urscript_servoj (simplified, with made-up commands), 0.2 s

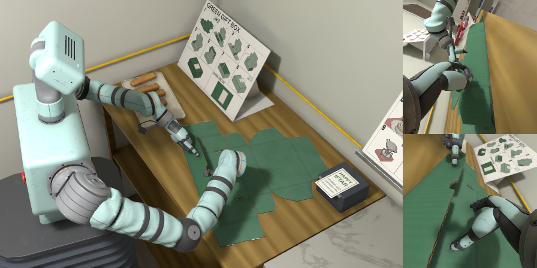R joints 51 20 -43 75 78 -69 -4, 523 11 13, 2 3 -100, 39 92 4, 81, tips 13 -12 102, 18 89 104, 4 90 105. L joints 17 49 -31 122 57 -54 -2, 428 157 43, 38 -2 -92, -44 87 -20, 0, tips 27 -66 79, 22 -95 101, 4 -34 54. Torso joints 269. Base. Camera 65 -1131 1372, 22 69 -69, 95 -32 -2
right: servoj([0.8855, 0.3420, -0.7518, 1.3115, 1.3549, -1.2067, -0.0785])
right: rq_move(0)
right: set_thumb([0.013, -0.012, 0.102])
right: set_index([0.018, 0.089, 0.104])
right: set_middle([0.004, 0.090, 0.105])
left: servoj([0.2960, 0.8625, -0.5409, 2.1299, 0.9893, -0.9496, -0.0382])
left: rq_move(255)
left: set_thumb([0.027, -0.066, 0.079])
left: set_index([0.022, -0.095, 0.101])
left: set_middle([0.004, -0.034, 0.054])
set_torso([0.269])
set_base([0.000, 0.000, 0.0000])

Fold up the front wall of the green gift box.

right: servoj([0.8846, 0.3270, -0.7620, 1.2675, 1.3627, -1.2047, -0.1098])
right: rq_move(25)
right: set_thumb([0.010, -0.005, 0.103])
right: set_middle([0.006, 0.078, 0.107])
left: servoj([0.2251, 0.9632, -0.5355, 2.2349, 1.0241, -0.9242, -0.0828])
left: set_index([0.021, -0.091, 0.103])
set_torso([0.268])
set_base([0.000, 0.000, -0.0001])
